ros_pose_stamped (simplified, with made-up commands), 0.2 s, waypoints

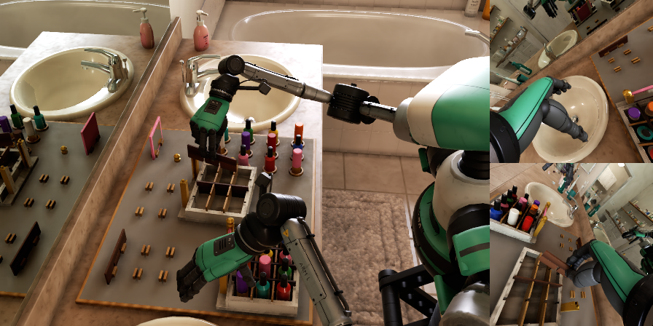R 604 -220 164, 8 17 -98, 30 94 19, 0, tips 15 41 123, 23 53 125, 6 53 125, -10 42 56, -22 42 51. L 517 200 206, 0 0 -100, -98 -17 0, 96, tips 15 12 123, 21 -106 124, 4 -106 125, -13 -107 122, -28 -104 102. Base. Camera 393 776 972, 10 -76 -64, -99 -12 -1
right_pose: {position: {x: 0.6038, y: -0.2201, z: 0.1641}, orientation: {x: 0.154, y: 0.983, z: 0.092, w: 0.027}}
right_gripper: {position: 0.0000}
right_thumb: {thumb_x: 0.0153, thumb_y: 0.0408, thumb_z: 0.1230}
right_index: {index_x: 0.0232, index_y: 0.0531, index_z: 0.1249}
right_middle: {middle_x: 0.0059, middle_y: 0.0528, middle_z: 0.1247}
right_ring: {ring_x: -0.0099, ring_y: 0.0422, ring_z: 0.0561}
right_little: {little_x: -0.0220, little_y: 0.0416, little_z: 0.0507}
left_pose: {position: {x: 0.5168, y: 0.2002, z: 0.2060}, orientation: {x: -0.766, y: 0.642, z: -0.001, w: 0.001}}
left_gripper: {position: 0.0960}
left_thumb: {thumb_x: 0.0151, thumb_y: 0.0120, thumb_z: 0.1231}
left_index: {index_x: 0.0211, index_y: -0.1057, index_z: 0.1242}
left_middle: {middle_x: 0.0040, middle_y: -0.1062, middle_z: 0.1253}
left_ring: {ring_x: -0.0125, ring_y: -0.1069, ring_z: 0.1216}
left_little: {little_x: -0.0281, little_y: -0.1044, little_z: 0.1022}
base: {forward: 0.0000, left: 0.0000, turn_left: 0.000}

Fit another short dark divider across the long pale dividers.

right_pose: {position: {x: 0.5859, y: -0.2529, z: 0.1441}, orientation: {x: 0.073, y: 0.993, z: 0.093, w: 0.015}}
right_thumb: {thumb_x: 0.0230, thumb_y: 0.0833, thumb_z: 0.0947}
right_index: {index_x: 0.0181, index_y: 0.0303, index_z: 0.1124}
right_middle: {middle_x: 0.0044, middle_y: 0.0300, middle_z: 0.1097}
right_ring: {ring_x: -0.0100, ring_y: 0.0424, ring_z: 0.0559}
right_little: {little_x: -0.0215, little_y: 0.0416, little_z: 0.0510}
left_pose: {position: {x: 0.5168, y: 0.2001, z: 0.2064}, orientation: {x: -0.766, y: 0.642, z: -0.001, w: 0.002}}
base: {forward: 0.0000, left: 0.0001, turn_left: 0.000}
